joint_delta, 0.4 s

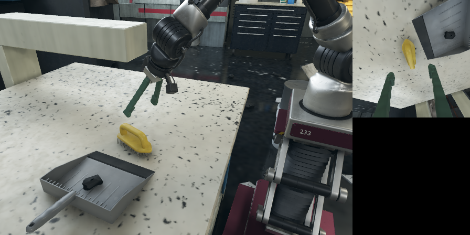R joints 49 39 1 94 139 -38 -91, 369 -541 964, -14 -47 -87, 96 -28 0, 96. Torso joints 192. Camera 952 -159 1309, -80 -36 -48, -42 91 2

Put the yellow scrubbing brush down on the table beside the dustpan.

R501495505497505488495501
